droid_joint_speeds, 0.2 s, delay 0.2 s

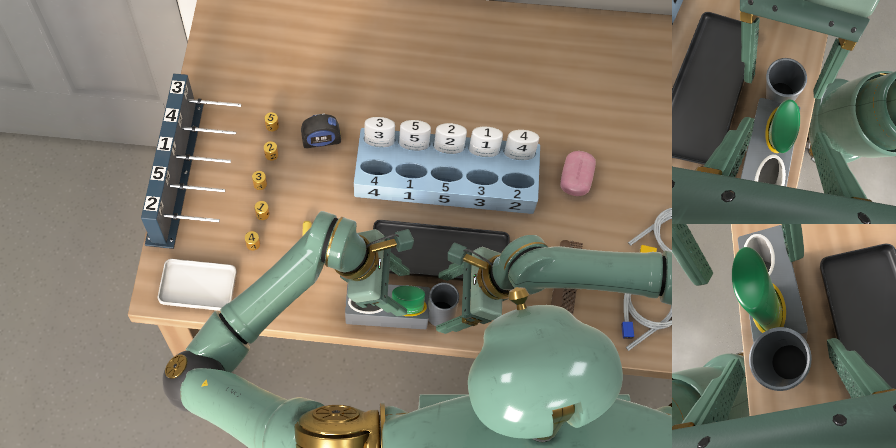R joints 73 21 -90 104 82 -62 -167, 418 68 64, 4 55 -83, 100 -8 0, 86. L joints 44 47 -43 117 -130 99 -73, 417 148 117, -4 -52 -85, -100 8 0, 60. Torso joints 287. Camera -230 206 1711, 43 3 -90, 1 -100 -3

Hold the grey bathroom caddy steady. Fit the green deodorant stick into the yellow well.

[0.34, 0.33, 0.12, 0.42, 0.43, -0.21, 0.13, 0.22, 0.32, 0.22, 0.16, 0.01, 0.31, 0.29, -0.11, 0.45, 0.000]
